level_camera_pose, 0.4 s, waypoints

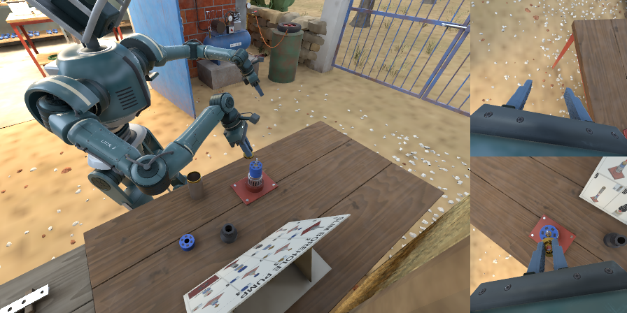R 47 523 582, 43 90 -7, -16 0 -99, 15. L 125 530 1073, 49 86 11, 23 -1 -97, 64. Base. Camera 725, 0 69 73, 100 1 0
R512631396543590493484500401015 L531632518549586511523499403064 B500500500

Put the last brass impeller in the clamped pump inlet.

R518632395543590493484500401008
